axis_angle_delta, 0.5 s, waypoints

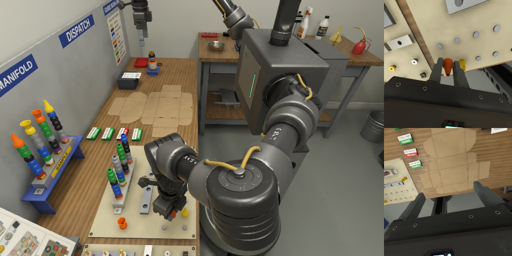R 556 -288 395, 0 0 -100, 0 -100 0, 110. L 416 387 70, 0 0 -100, -54 -84 0, 24. Base. Camera 379 734 726, -4 -76 -65, -100 4 2

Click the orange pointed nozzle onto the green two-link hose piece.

right position: 0.0 0.0 0.0
left position: 13.7 -6.0 11.8; rotation: 0.78 -0.21 0.59 0.1; gripper: 1.5
base: 0.0 0.0 0.0
